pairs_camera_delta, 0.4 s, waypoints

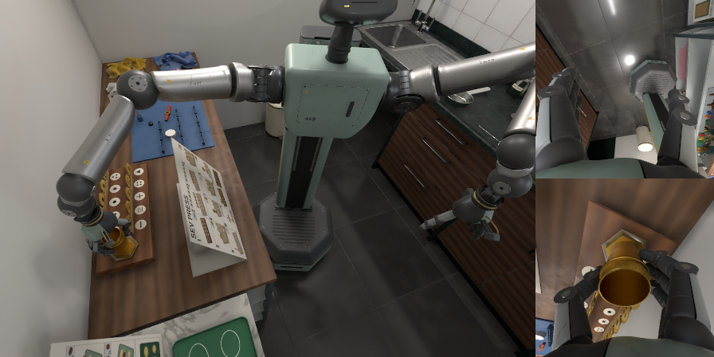R -497 201 849, -3 61 79, -69 56 -46, 53, tips 0 -35 145, 23 28 146, 0 35 147, -23 27 146. L 550 149 788, -4 61 79, -100 -6 -1, 126, tips 0 76 145, 23 -74 147, 0 -74 147, -23 -74 147. Base. Camera 1706, 4 -61 -79

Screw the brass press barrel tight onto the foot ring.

R: position x=-2 y=+1 z=-2 rotation rx=+0.3 ry=-2.2 rz=-2.9 grip=+3 thumb thumb_x=+0 thumb_y=-1 thumb_z=+0 index index_x=+0 index_y=+3 index_z=+0 middle middle_x=+0 middle_y=+3 middle_z=+0 ring ring_x=+0 ring_y=+3 ring_z=+0 | L: position x=+0 y=+0 z=+0 rotation rx=+0.0 ry=+0.1 rz=-0.1 | base forward=+0 left=+0 turn_left=+0.0
